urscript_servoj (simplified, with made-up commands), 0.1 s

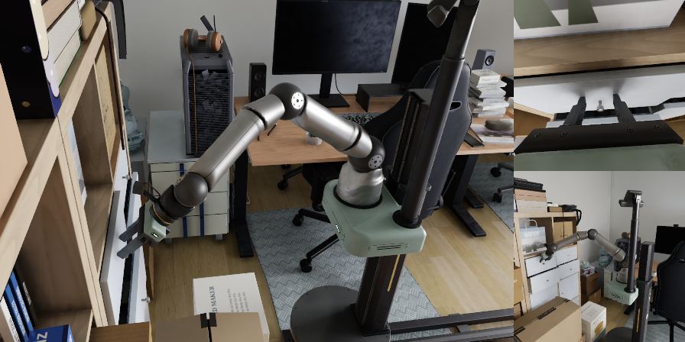R joints -11 49 30 71 -77 39 76, 769 297 1024, 74 0 -67, 0 -100 0, 49. Torso joints 516. Base. Camera 624 1148 1770, -17 -83 -54, -98 17 4
servoj([-0.1939, 0.8603, 0.5230, 1.2397, -1.3381, 0.6846, 1.3306])
rq_move(140)
set_torso([0.516])
set_base([0.000, 0.000, 0.0000])

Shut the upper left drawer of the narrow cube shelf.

servoj([-0.1967, 0.8857, 0.5251, 1.1932, -1.3276, 0.6903, 1.2997])
set_base([0.000, 0.000, -0.0001])
